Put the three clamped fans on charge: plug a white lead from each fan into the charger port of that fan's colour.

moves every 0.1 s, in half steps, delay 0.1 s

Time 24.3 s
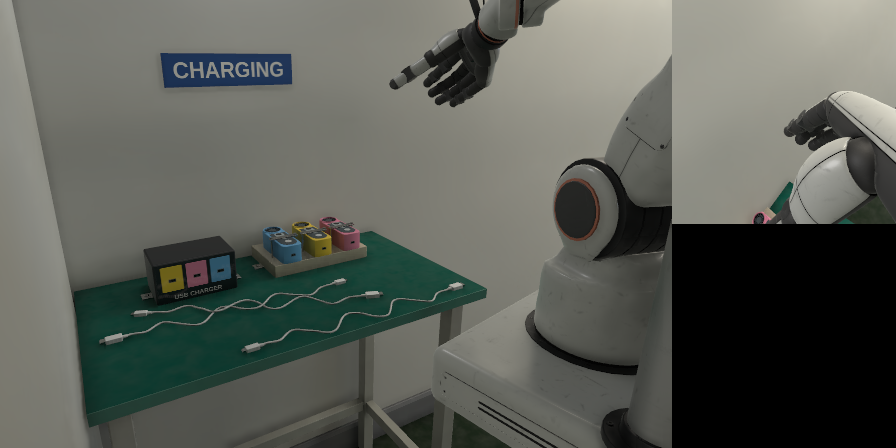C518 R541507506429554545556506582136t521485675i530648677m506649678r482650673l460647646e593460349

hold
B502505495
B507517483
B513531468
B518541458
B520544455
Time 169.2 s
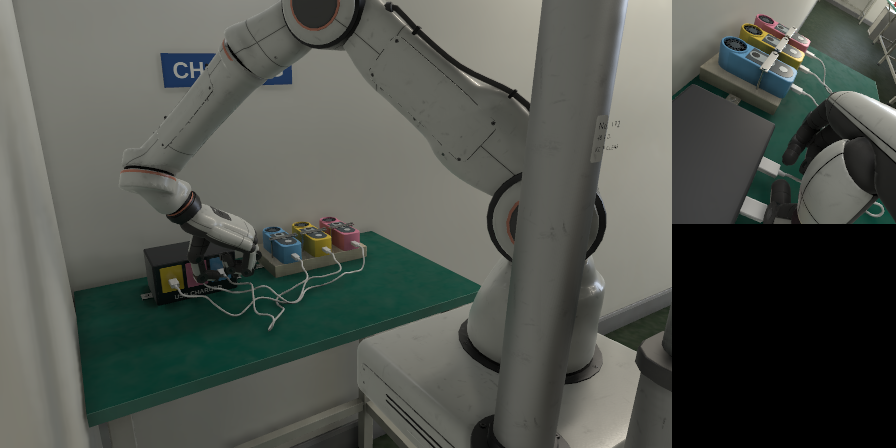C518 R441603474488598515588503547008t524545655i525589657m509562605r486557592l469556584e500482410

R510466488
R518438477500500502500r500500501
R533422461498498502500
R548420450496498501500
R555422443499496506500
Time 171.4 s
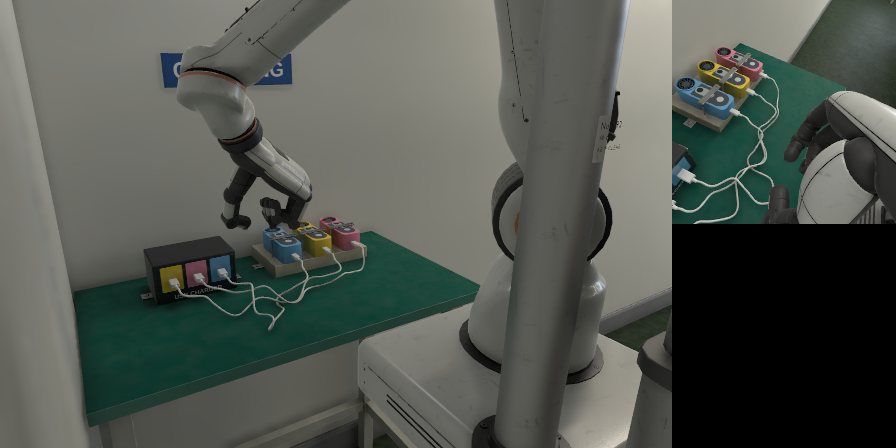C518 R465567448469593520582516554018t524538654i524594657m509562606r486557594l470555585e545453388

hold
hold
hold
hold
hold
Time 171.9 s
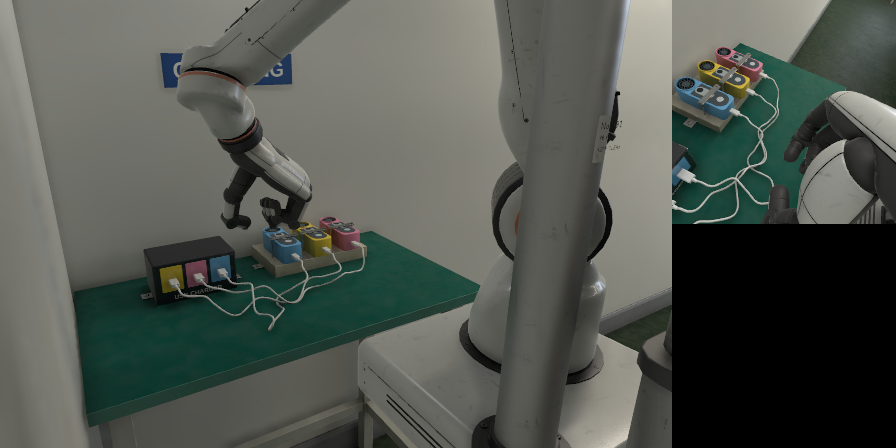C518 R465567448469593520582516554018t524538654i524594657m509562606r486557594l470555585e546453388

done
